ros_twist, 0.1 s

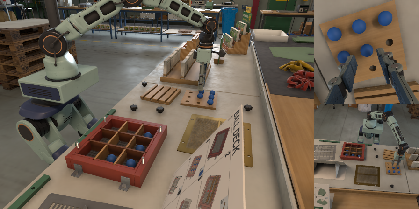R 602 293 88, 0 -1 -100, 0 -100 1, 41. Base. Camera 714 -733 500, -28 84 -46, 95 32 0

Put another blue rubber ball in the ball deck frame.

twist: {linear: {x: -0.001, y: -0.007, z: -0.082}, angular: {x: 0.00, y: 0.00, z: 0.00}}
gripper: {position: 0.041}
cmd_vel: {linear: {x: 0.000, y: 0.000}, angular: {z: 0.00}}
